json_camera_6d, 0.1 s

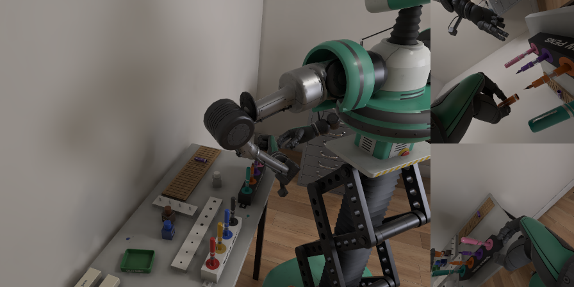R 279 5 1362, -71 59 -38, -52 -7 85, 27, tips 15 26 124, 24 68 125, 6 67 125, -10 40 66, -22 39 60. L 124 13 1201, -81 -20 55, -58 45 -68, 4, tips 15 -32 125, 16 -58 126, 6 -45 63, -10 -43 56, -22 -42 51. Base. Camera 840, 0 -84 -54
{"right": {"position": [0.279, 0.005, 1.362], "rotation": [-0.473, -0.805, -0.359, -0.519, -0.074, 0.851], "gripper": 0.027, "thumb": [0.015, 0.026, 0.124], "index": [0.024, 0.068, 0.125], "middle": [0.006, 0.067, 0.125], "ring": [-0.010, 0.040, 0.066], "little": [-0.022, 0.039, 0.060]}, "left": {"position": [0.124, 0.013, 1.201], "rotation": [0.114, 0.869, 0.482, -0.576, 0.453, -0.680], "gripper": 0.004, "thumb": [0.015, -0.032, 0.125], "index": [0.016, -0.058, 0.126], "middle": [0.006, -0.045, 0.063], "ring": [-0.010, -0.043, 0.056], "little": [-0.022, -0.042, 0.051]}, "base": [0.000, 0.000, 0.000]}

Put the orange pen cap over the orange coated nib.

{"right": {"position": [0.279, 0.005, 1.362], "rotation": [-0.473, -0.805, -0.359, -0.519, -0.074, 0.851], "gripper": 0.027, "thumb": [0.015, 0.025, 0.124], "index": [0.024, 0.068, 0.125], "middle": [0.006, 0.067, 0.125], "ring": [-0.010, 0.040, 0.066], "little": [-0.022, 0.040, 0.059]}, "left": {"position": [0.142, 0.030, 1.188], "rotation": [0.010, 0.851, 0.526, -0.584, 0.432, -0.687], "gripper": 0.000, "thumb": [0.017, -0.042, 0.122], "index": [0.018, -0.047, 0.123], "middle": [0.006, -0.045, 0.063], "ring": [-0.010, -0.043, 0.056], "little": [-0.022, -0.042, 0.050]}, "base": [0.000, 0.000, 0.000]}
